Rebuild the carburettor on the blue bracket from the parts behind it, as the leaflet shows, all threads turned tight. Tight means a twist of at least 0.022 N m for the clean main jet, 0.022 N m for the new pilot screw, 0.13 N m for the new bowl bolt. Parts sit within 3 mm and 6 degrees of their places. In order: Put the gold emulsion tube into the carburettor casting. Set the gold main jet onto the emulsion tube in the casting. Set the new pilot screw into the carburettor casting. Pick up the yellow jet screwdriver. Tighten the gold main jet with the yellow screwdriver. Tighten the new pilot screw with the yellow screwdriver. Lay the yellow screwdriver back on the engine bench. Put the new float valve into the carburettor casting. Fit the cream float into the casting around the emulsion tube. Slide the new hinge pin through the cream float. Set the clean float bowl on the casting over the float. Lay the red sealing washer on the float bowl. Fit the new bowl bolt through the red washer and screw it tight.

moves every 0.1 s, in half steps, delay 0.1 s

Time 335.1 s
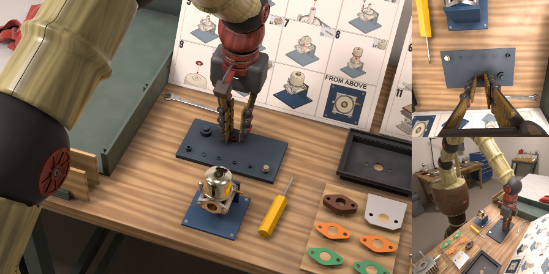C545 R515727477500600500406500535019e477593403

hold
hold
R498496499500500500496
hold
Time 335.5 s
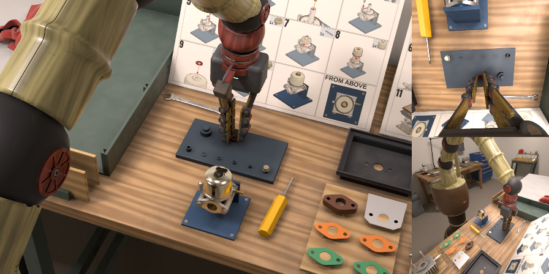C545 R515727477500600500406500535014e476593403

hold
R496476492
R495456483
R492440460
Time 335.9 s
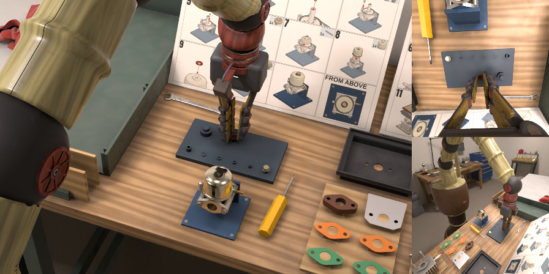C545 R515725476500600500406500535013e476592403

R485442433
R480440417
R478440410
R478440407
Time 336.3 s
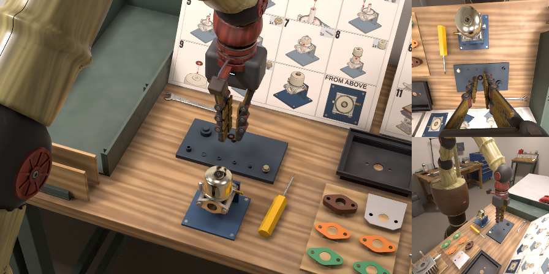C545 R512713463500600501407500535013e473579393

R479442408
R479452405
R479464408
R483484426
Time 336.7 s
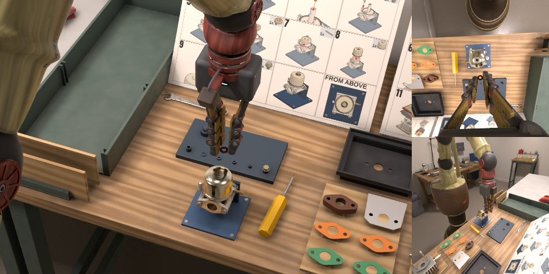C545 R508703444500600501406500535013e468565378

R488500451
R493508477
hold
hold
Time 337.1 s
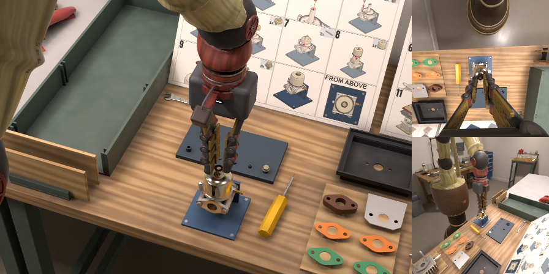C545 R507703436500600500407500535013e466561372

hold
hold
hold
R498496499
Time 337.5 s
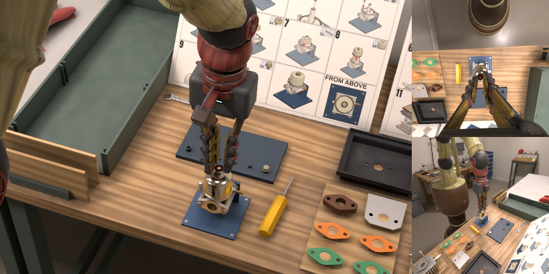C545 R507703436500600500407500535013e466561372

hold
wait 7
R498504499
R497510497
R498512496
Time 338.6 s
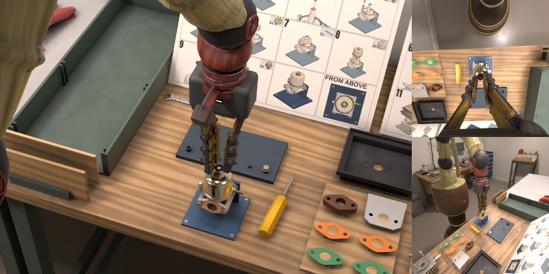C545 R507703436500600500407500535013e466561372

R500508497
hold
hold
hold
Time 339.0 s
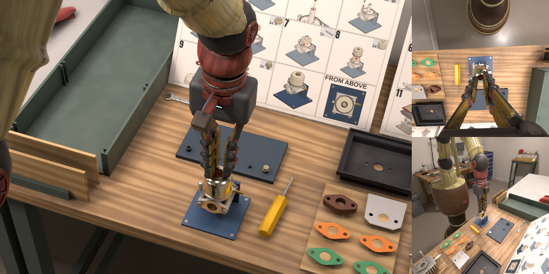C545 R507706436500600500407500535013e466562373

R497498497500498500510
R497498497500498500504
hold
R498496499
hold
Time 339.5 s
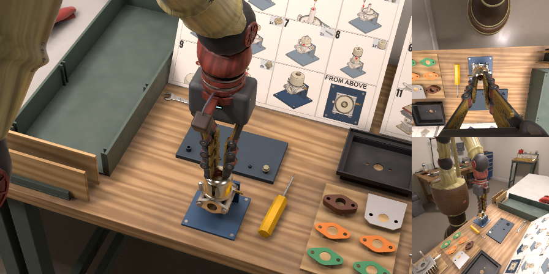C545 R507706435500600500406500535014e466562373

hold
hold
hold
hold
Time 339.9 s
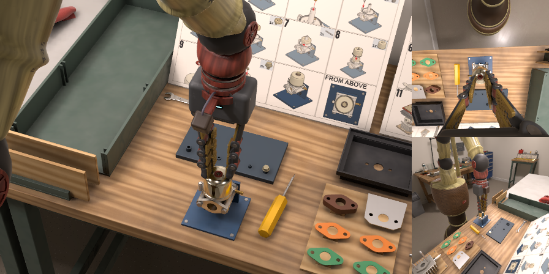C545 R507706435500600500406500535023e466562373

hold
hold
R503478503500498500500
R511462509500494500500
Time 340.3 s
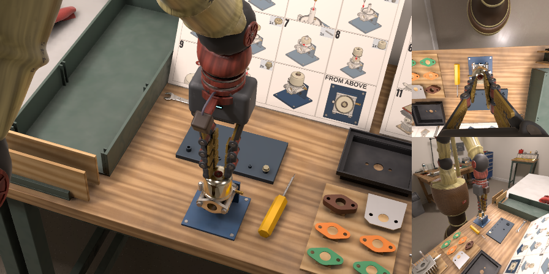C545 R507706435500600499406500535018e466562373

R528468523501482498500
R539494534500472500500
R549520545500466500500
R553534549500464500500
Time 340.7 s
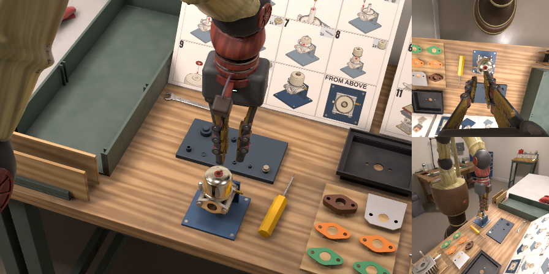C545 R513702441500600500402500521018e468563374

R553550546501464498500
R550558543501466498500
R545562539501468498500
R541558538503470500500
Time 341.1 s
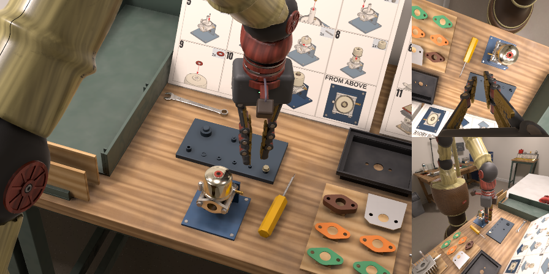C545 R523713451499600499400499496017e477574384

R528550526503478500500
R514538511
R502518501
hold
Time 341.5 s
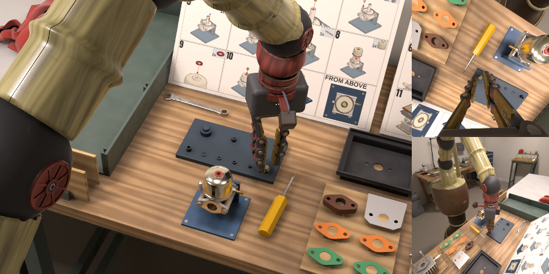C545 R529723456499600500401499484018e483584391

hold
R498498499
hold
hold
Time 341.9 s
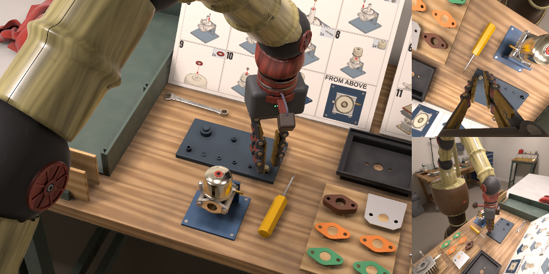C545 R529723456499600500401500484018e483584391

hold
hold
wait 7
R497504500498498499500
R497512500498496499500
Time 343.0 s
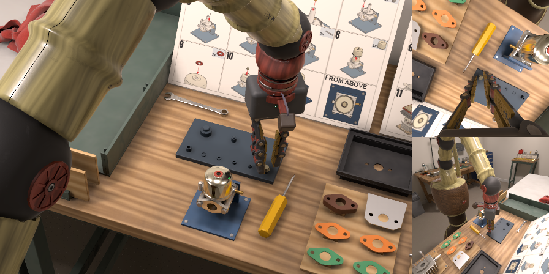C545 R529723456499600500401500484018e483584391

R497516500
R498512499
R498504499
hold
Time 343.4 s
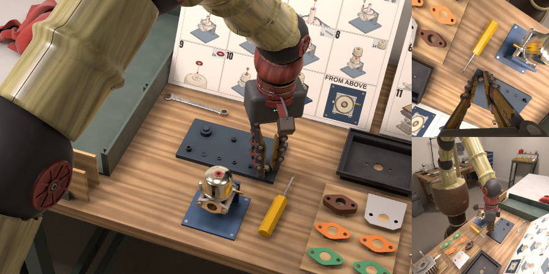C545 R529727456500600499402500482017e484587392

hold
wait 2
R498496499501500498489
hold
hold
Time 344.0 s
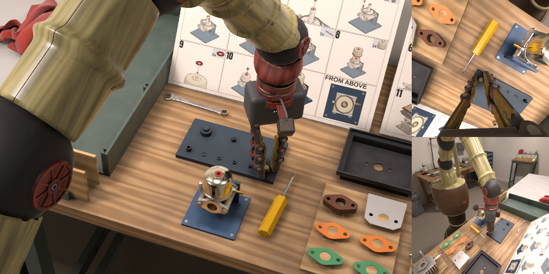C545 R529727456500600500402500482018e484587392

hold
hold
hold
hold
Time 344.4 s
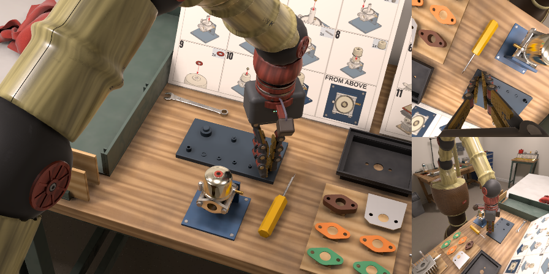C545 R529727456500600500402501482007e484586392

R497498497500500500497
hold
hold
hold
hold
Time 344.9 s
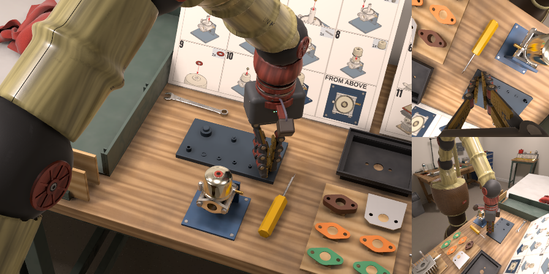C545 R529727456500600500402500482007e484586392

hold
R495478496500494500500
R491456492500484500500
R480440484500460500500
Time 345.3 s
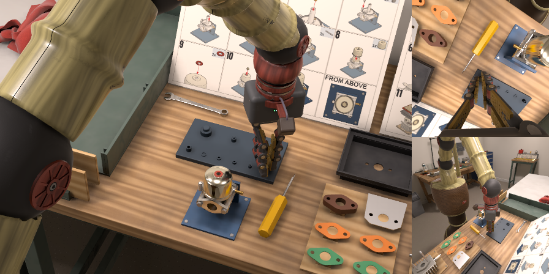C545 R529725456500600500402500480006e483586392

R472440474500438500500
R466442469500424500500
R464444468499418502500
R462444467497416500500
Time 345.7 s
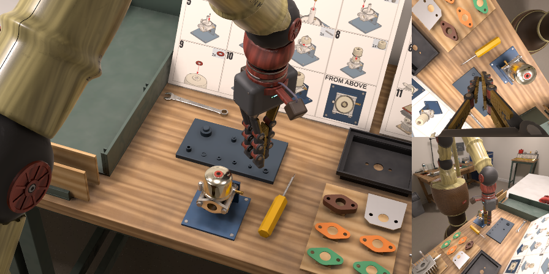C545 R523714451500600501420501440006e478576386

R462446467497416500500
R462450467500416500500
R462456464500414500500
R462468464497414500500
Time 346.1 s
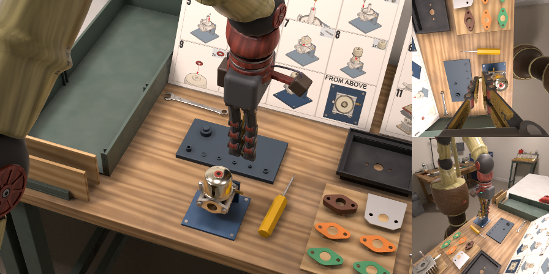C545 R516704444500600501467501405006e472567378

R462478467497416500500
R464486468499418502500
R468488469499424502500
R475494474500440500500
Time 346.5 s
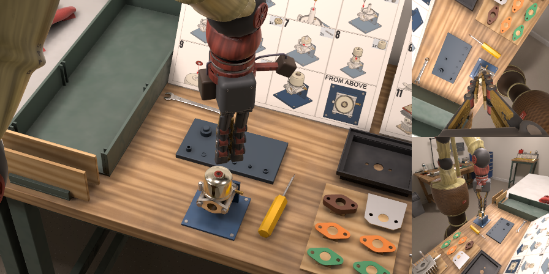C545 R509700437500600500526500403006e466562372

R481498482500458500500
R489500491500478500500
R495498496
hold
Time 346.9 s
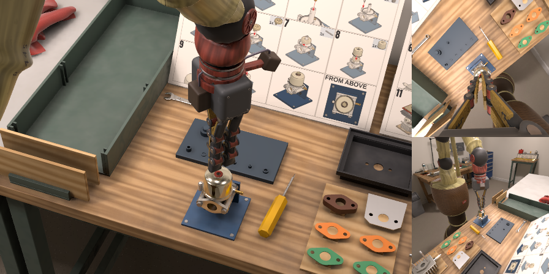C545 R506700435500600500550500413006e464560369

hold
hold
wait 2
R500504497
R500510497
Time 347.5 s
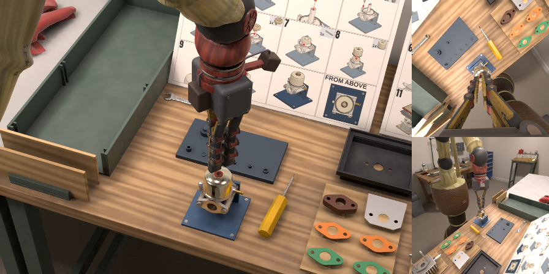C545 R506700435500600500549500413006e464560369

R500514497
R500510497
R500508497
R498504499
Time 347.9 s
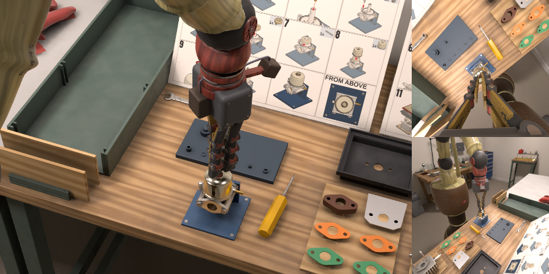C545 R506703434500600500549500413006e465561370

R498502499
R498500499
hold
Re509500515
